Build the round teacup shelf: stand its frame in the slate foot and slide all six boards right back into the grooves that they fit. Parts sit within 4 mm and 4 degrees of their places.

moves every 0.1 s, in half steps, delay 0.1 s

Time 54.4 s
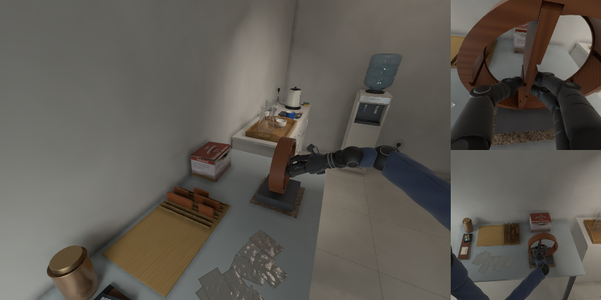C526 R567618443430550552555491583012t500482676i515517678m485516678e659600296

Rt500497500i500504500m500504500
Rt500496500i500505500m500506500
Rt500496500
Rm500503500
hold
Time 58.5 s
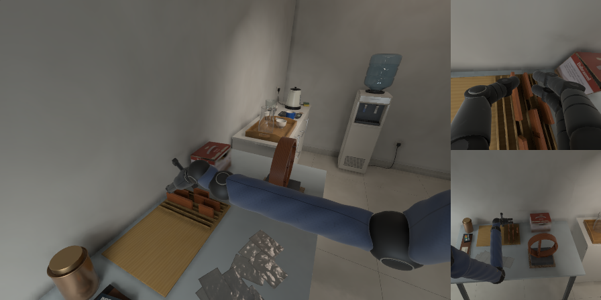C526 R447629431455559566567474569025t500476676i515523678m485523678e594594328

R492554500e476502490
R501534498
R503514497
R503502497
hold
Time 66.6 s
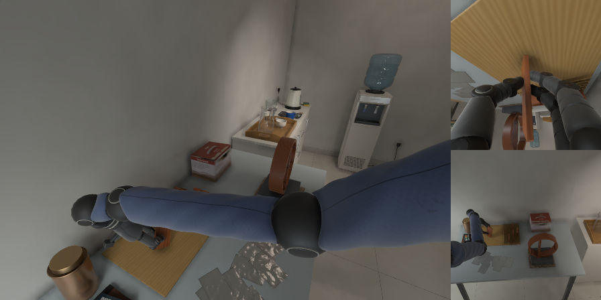C526 R441646375544581539442493581005t500486676i515513678m485513678e538576321

Rt500506498i500495499m500493498
Rt500501500i500499500m500499500
Rt500498500i500501500m500502500
Rt500497500i500502500m500503500
Rt500497499i500504499m500504499
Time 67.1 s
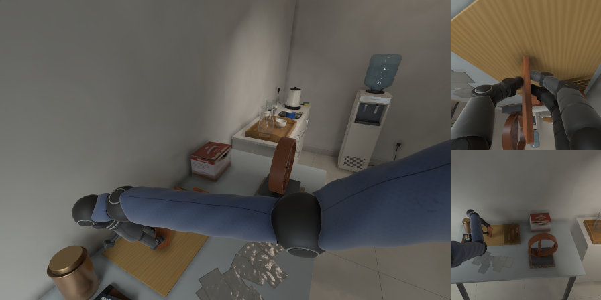C526 R441646376544581539442493581008t500484676i515515678m485515679e538576321

Rt500492500i500508500m500509500
Rt500486500i500514500m500515500
R503494497501500502500
R504490499504494507500t500492500m500508500
R504486499510488512500i500504500
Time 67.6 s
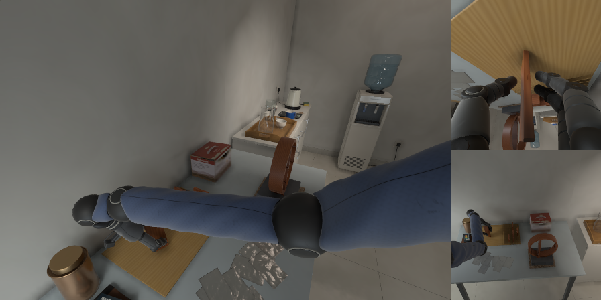C526 R441646376543581539442492581036t500470676i515528678m485529678e539576322

R508482498513482517500
R508478498517480522500
R508472500516480527500
R508466498513482530500
R510464497511484530500
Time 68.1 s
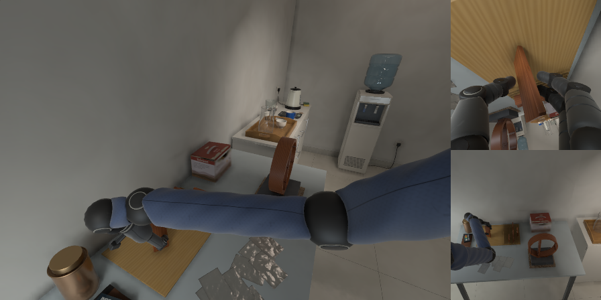C526 R442640376519581556433469567040t500469676i515531678m485531678e557582330

R510462499507486533500
R511464501504490536500
R511470501500492537500
R509480502496494537500e571496532
R509488504492496536500
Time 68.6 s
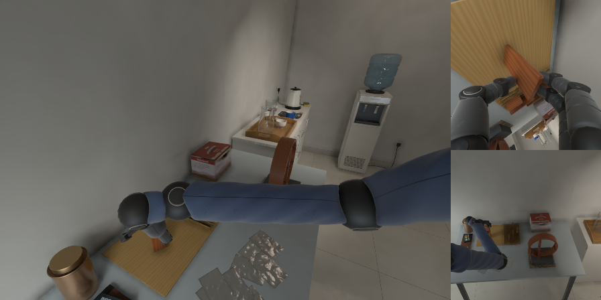C526 R443632375486579560440445558040t500469676i515531678m485531678e580582342

R509494504488498537500
R509498504485500535500
R508498506483500534500
R507498504480500533500
R509500504478500533500e552536456
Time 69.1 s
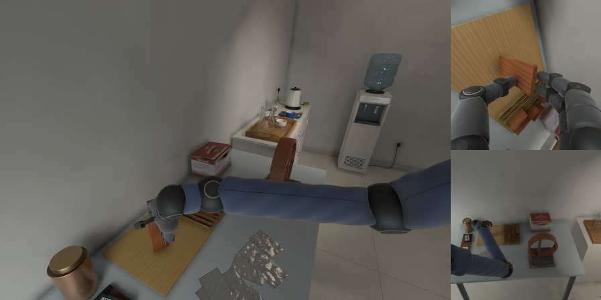C526 R444631377461578549459437566040t500469676i515531678m485531678e598585342

R507502504478500531500e545534454
R508506506477498529500
R509510504475498528500
R509516504472498527500
R508520506472496527500e514520463
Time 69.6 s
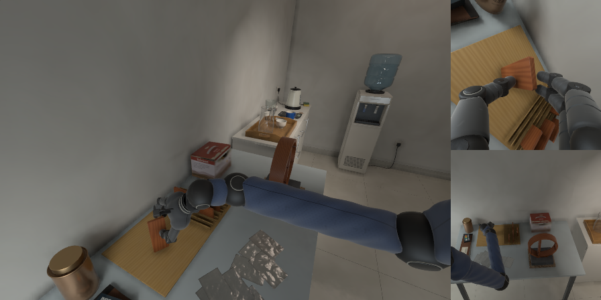C526 R445633377439573531474445580040t500469676i515531678m485531678e609595328

R506524507472494525500
R506528507471492523500
R507526502471490523500
R509522502471488521500
R507516502470486519500
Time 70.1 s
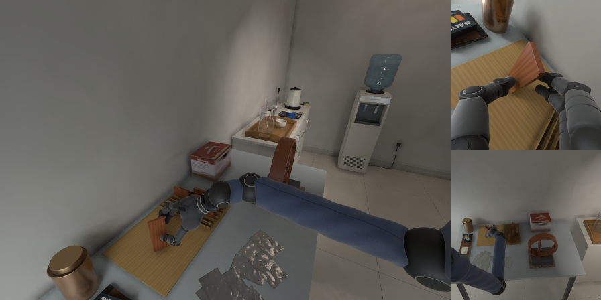C526 R446641378423563508479463590040t500469676i515531678m485531678e611600320

R505510503471482517500
R505504503474480512500
R504500505477480509500
R501496504483484505500
R502494501488488503500
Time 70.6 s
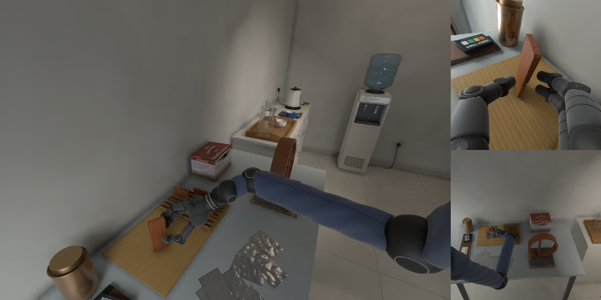C526 R447643379417553483469481593040t500469676i515531678m485531678e606596327

R502494499
R502494501498498501500
hold
hold
hold
hold
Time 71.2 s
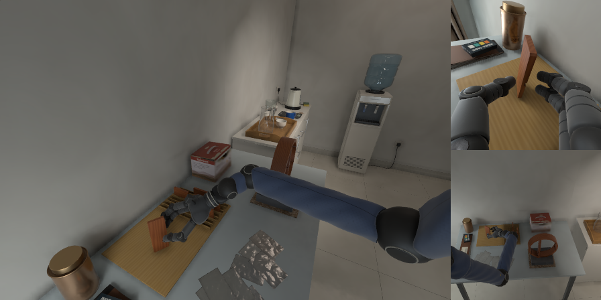C526 R447643379417550475464486592040t500469676i515531678m485531678e603594331

R499496490t500503501i500496500m500495500
R499494482t500504501i500495500m500494500
R500494485t500504500
Rt500505500i500495500m500495500
Rt500503499i500499500m500498499
Rt500507498i500496499m500495498
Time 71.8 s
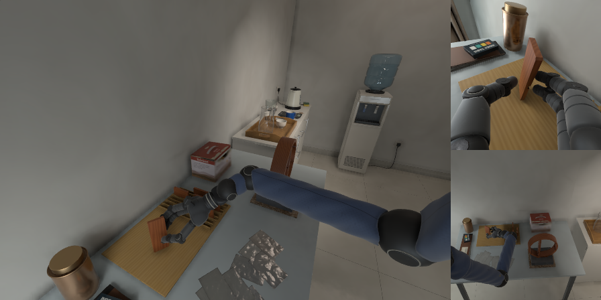C526 R447643377417551476464486592030t500473677i515526678m485525678e603594329

Rt500505500i500495500m500495500
hold
Rt500503501m500497501
Rt500504500i500496500m500495500
R501496498t500505500i500495500m500495500
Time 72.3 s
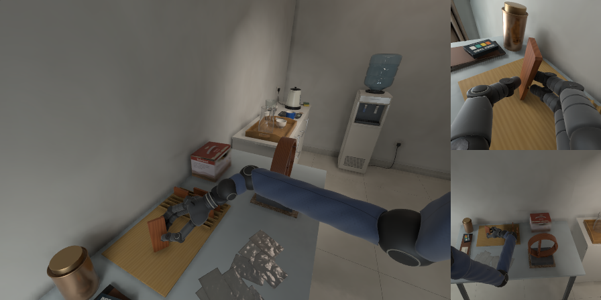C526 R447643377417550475464486592018t500480676i515520678m485519678e603594329

Rt500505500m500495500
Rt500504500i500495500m500495500
Rt500502500i500495500m500499500
Rt500503499i500498499m500498499
Rt500509496i500494497m500493497
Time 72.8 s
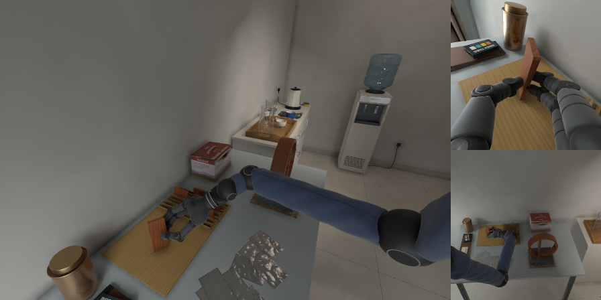C526 R447643377417550475464486592008t500484677i515515678m485514679e603594329

Rt500516493i500490495m500488495
Rt500517492i500488495m500487494
Rm500487495
hold
R501492498
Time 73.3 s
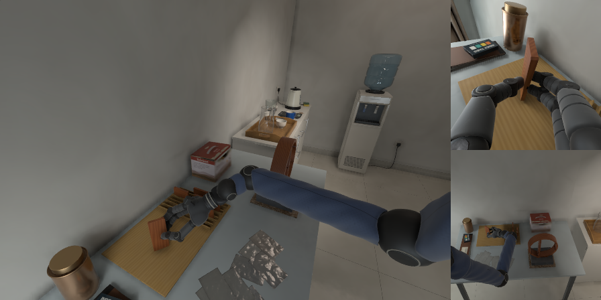C526 R447643377417550475464486592005t500486676i515514677m485513678e603594329

R501468498
R506440498502498499500
R526422503507494502500
R550418507510490505500
R577434509516490506500
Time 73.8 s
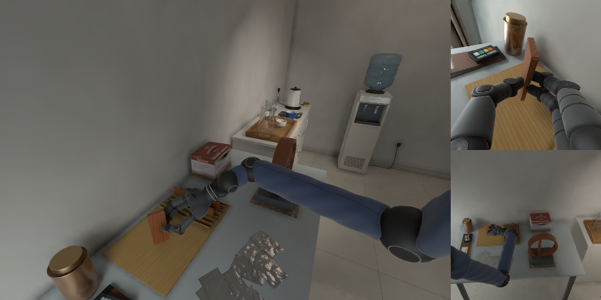C526 R448635377418551476463484592005t500486676i515514677m485513678e607593332

R596454510523492506500
R609476508524496505500
R612488507524500504500
R612496507525506501500e607504459
R613500509525508501500e604506447
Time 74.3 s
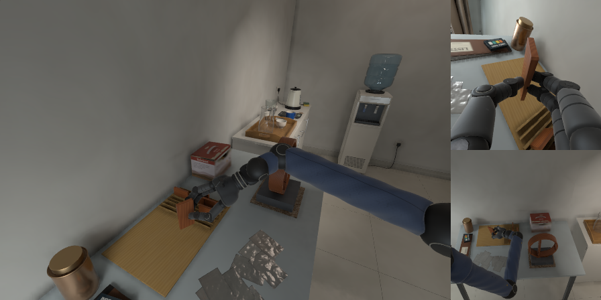C526 R474622380417552482459464584005t500486676i515514677m485513678e633592331

R613506509525510501500
R611508510525510499500
R611510510524512497500
R610510512525514499500
R610510512525514499500
